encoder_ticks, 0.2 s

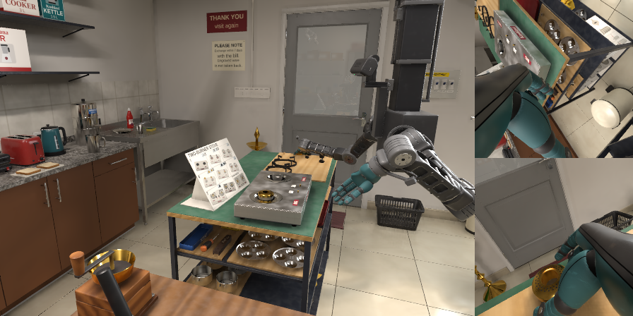R joints 13 40 22 67 -26 -70 134, 440 -852 886, 50 -60 -62, -76 -65 2, 52, tips 15 1 125, 15 93 125, 6 44 74, -10 41 66. L joints 143 122 -105 103 -80 95 56, 346 642 1105, 71 29 -64, -3 92 38, 96, tips 15 12 123, 21 -106 124, 4 -106 125, -13 -107 122. Torso joints 337. Base. Camera 521 1617 1496, 16 -95 -26, -99 -16 0
2198,2502,2293,2805,1753,1252,3573,52,15,1,125,15,93,125,6,44,74,-10,41,66,3672,3441,855,3217,1139,3132,2690,96,15,12,123,21,-106,124,4,-106,125,-13,-107,122,337,0,0,2048

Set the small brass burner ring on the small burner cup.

2198,2502,2293,2805,1753,1252,3573,36,15,12,125,15,81,125,6,44,75,-10,41,66,3672,3442,855,3217,1139,3132,2690,96,15,12,123,21,-106,124,4,-106,125,-13,-107,122,337,0,0,2048
